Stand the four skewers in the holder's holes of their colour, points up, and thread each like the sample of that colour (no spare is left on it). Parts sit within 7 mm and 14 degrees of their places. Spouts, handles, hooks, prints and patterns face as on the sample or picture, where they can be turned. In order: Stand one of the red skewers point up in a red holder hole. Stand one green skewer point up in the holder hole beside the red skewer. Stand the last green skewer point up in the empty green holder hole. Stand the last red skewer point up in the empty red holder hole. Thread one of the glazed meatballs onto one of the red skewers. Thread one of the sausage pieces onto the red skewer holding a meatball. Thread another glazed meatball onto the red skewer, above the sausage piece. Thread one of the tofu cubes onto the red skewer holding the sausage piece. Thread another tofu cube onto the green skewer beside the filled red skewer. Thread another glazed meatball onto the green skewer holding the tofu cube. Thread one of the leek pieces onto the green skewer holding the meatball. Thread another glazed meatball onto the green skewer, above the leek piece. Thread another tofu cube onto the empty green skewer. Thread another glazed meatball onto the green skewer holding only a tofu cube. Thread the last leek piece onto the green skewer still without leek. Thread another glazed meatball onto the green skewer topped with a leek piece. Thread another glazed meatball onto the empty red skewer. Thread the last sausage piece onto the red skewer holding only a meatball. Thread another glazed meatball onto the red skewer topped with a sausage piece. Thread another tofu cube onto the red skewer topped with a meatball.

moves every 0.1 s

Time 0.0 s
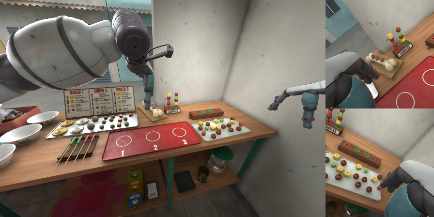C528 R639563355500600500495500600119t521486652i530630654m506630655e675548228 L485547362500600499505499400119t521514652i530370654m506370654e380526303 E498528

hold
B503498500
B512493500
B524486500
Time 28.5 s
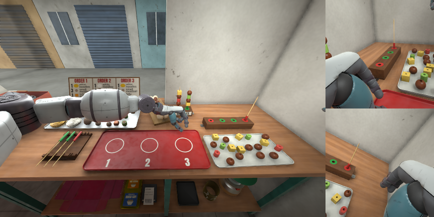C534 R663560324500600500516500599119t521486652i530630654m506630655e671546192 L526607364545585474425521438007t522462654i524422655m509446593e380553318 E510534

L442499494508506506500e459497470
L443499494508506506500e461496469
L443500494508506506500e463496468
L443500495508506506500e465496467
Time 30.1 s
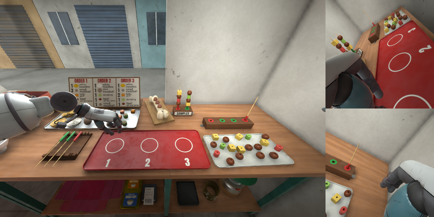C534 R663560324500600500516500599119t521486652i530630654m506630655e671546192 L433608354514598511405516473007t522462654i524422655m509446593e333545258 E510534

L443500494508506506500
L443501494508506506500
L443502494508505506500
L442501493508505506500
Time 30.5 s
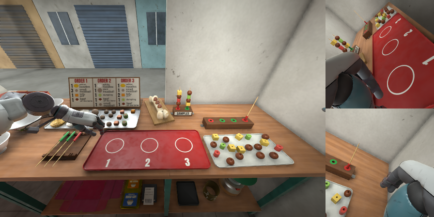C534 R663560324500600500516500599119t521486652i530630654m506630655e671546192 L410608352507597522402511482007t522462654i524422655m509446593e329542242 E510534

L442500493509505506500e494494466
L442501494509505506500e495497467
L443501494508505505500
L443501494508505505500
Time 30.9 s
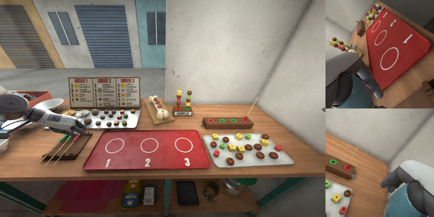C534 R663560324500600500516500599119t521486652i530630654m506630655e671546192 L387608349503594533401506491007t522462654i524422655m509446593e327540229 E510534

L445503493508505506500
L453506496507504505500
L463509498505503504500
L478511501503502503500
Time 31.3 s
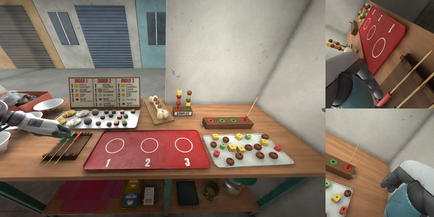C534 R663560324500600500516500599119t521486652i530630654m506630655e671546192 L369611348500591542400501496007t522462654i524422655m509446593e327539221 E510534

L490510502
L498507501
L500503500
hold
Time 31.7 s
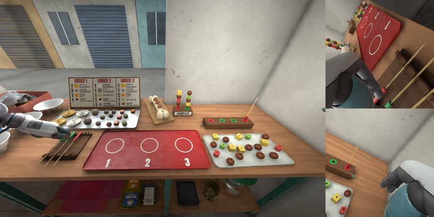C534 R663560324500600500516501599119t521486652i530630654m506630655e671546192 L368613348499591542400500497007t522462654i524422655m509446593e327539221 E510534

hold
L500504500
L500508501
L500513502
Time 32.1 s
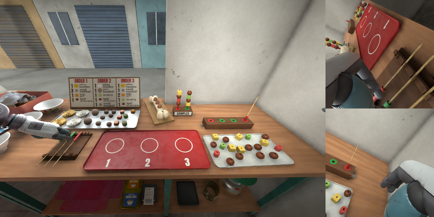C534 R663560324500600500516500599119t521486652i530630654m506630655e671546192 L368615348499591542400500497007t522462654i524422655m509446593e327539221 E510534

L500514503
L500513503
L500510502
L500506501
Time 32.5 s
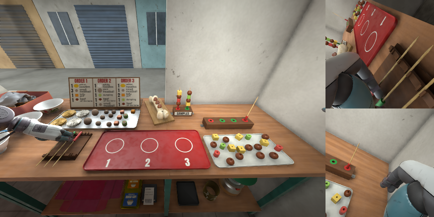C534 R663560324500600500516501599119t521486652i530630654m506630655e671546192 L368620349499591542400500497007t522462654i524422655m509446593e327539223 E510534

L500502501
hold
hold
Lt500497500i500502500
Lt500494500i501505500
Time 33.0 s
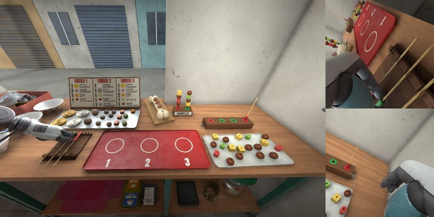C534 R663560324500600500516500599119t521486652i530630654m506630655e671546192 L368620350499591542400500497007t522462654i524423655m509446593e327539224 E510534

Lt500494500
Lt500494500i501506500
Lt500494500i501506500
Lt500499499i501507499
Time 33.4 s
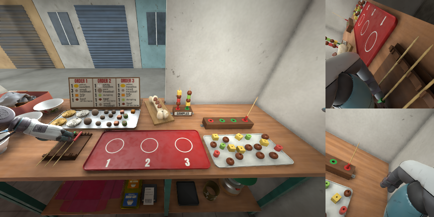C534 R663560324500600500516500599119t521486652i530630654m506630655e671546192 L368620350499591542400500497000t522456654i524426656m509446593e327539224 E510534

Lt500497499i501504499
Lt500493497i501507497m500500497
Lt501490497i501508497m500501496
Li501509497m500501496
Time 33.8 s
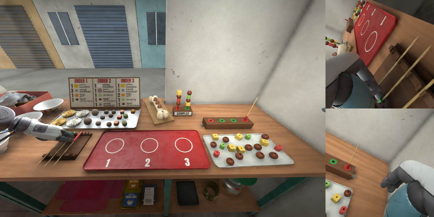C534 R663560324500600500516500599119t521486652i530630654m506630655e671546192 L368620350499591542400500497000t522455653i524428655m509446591e327539224 E510534

Lm500500496
Lm500500496
Lm500500496
Lm500500496
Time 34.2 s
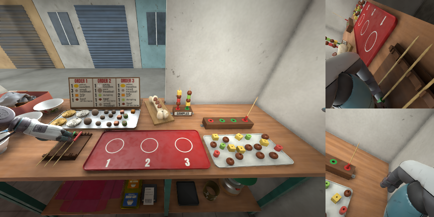C534 R663560324500600500516500599119t521486652i530630654m506630655e671546192 L368620350499591542400500497000t522455653i524428655m509446586e327539224 E510534

L499500500
L499496500m500500496
L501491500
L507484501499499499500t500494498i501506498m500499497e500502499
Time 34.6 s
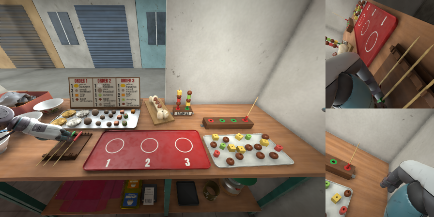C534 R663560324500600500516501599119t521486652i530630654m506630655e671546192 L368618350499591542400500497000t521455653i524428655m509446582e327539223 E510534

L515480502497498498500t501496499i501505499m500499500e500502502
L530482504495497497500m500499502e500504509
L543487506493496496500t501495499m500500503
L553493508492495495500m500500503
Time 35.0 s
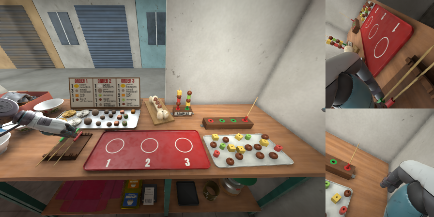C534 R663560324500600500516500599119t521486652i530630654m506630655e671546192 L376612351500593538400503493000t521456653i524428656m509445582e327540227 E510534

L557495508491494494500
L558494508491494494500
L557494507491494494500
L557494508491494493500t501493498i501506498
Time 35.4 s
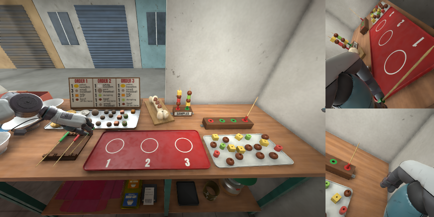C534 R663561324500600499516501599119t521486652i530630654m506630655e671546192 L401610354505597525402509483000t521456653i524428656m509445584e328542238 E510534

L557495508491494493500t501494498
L558495508491494493500m500500499
L557495508491494494500
L557495507491494494500
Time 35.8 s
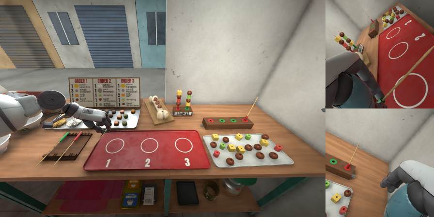C534 R663561324500600499516501599119t521486652i530630654m506630655e671546192 L424608357512599512405515473000t522456653i524428655m509445584e332544253 E510534

L557495507491494494500t501493498i501507498m500500499
L557495507491494493500t501492498m500500498e514505537
L557495508492494493500t501491498i501508498m500499497e517504539
L557495508492494494500m500499497e517503537
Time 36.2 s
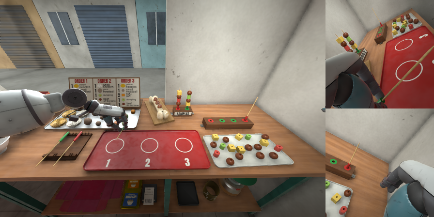C534 R663561324500600499516501599119t521486652i530630654m506630655e671546192 L447606360520598501409519463000t521455653i524428655m509445582e337546269 E510534

L557496507491494494500t501492498e520504539
L557495508491494493500m500500498
L556496507491494494500
L556494508492494494500
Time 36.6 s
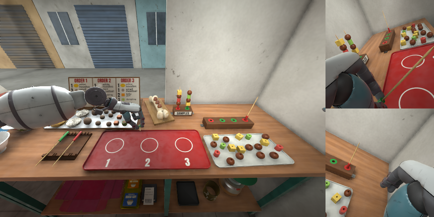C534 R663560324500600499516501599119t521486652i530630654m506630655e671545192 L471603362528596490414520453000t521455653i524428656m509444579e346548284 E510534

L557495507492494494500e526501536
L557496507491493493500
L557496507491493493500
L556497507491494494500e532502534
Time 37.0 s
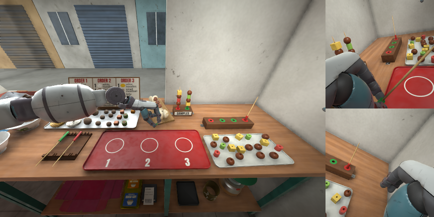C534 R663560324500600499516501599119t521486652i530630654m506630655e671545192 L494601365537591481420520443000t521455653i524428656m509444579e357549299 E510534

L557496507492494494500e535500534
L556496508492493494500e534499531
L557497507491493493500e536501530
L556496508491493493500e538501529
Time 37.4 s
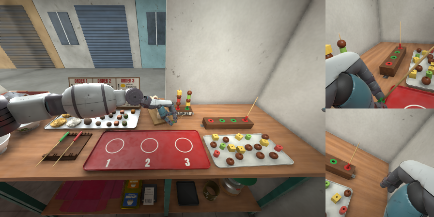C534 R663561324500600499516501599119t521486652i530630654m506630655e671546192 L517600368546585474427519434000t521455653i524428656m509444579e372550313 E510534

L557496507491494494500e539500528
L556496507492494494500e540500526
L556497507492493494500e542498525
L556497508492493494500e543498523
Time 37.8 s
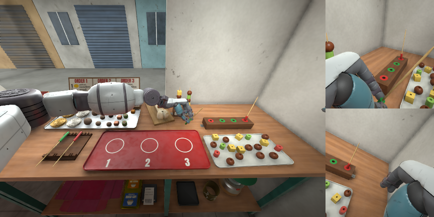C534 R663561324500600499516501599119t521486652i530630654m506630655e671545192 L540598371555577467434516426000t521455653i524428656m509444579e388550324 E510534

L556497510491493494500e545499522
L556497512491493494500e546500520
L555498514491493494500e547501518
L555497516492493494500e549503516
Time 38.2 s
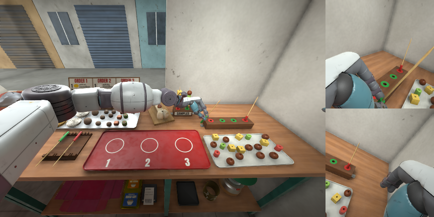C534 R663560324500600499516501599119t521486652i530630654m506630655e671545192 L563596375564568463442511419000t521455653i524428656m509444579e406550332 E510534

L555497517492493493500e550503514
L555498517491493494500e551503512
L554498517491493494500e552503510
L554497517491493494500e551503507
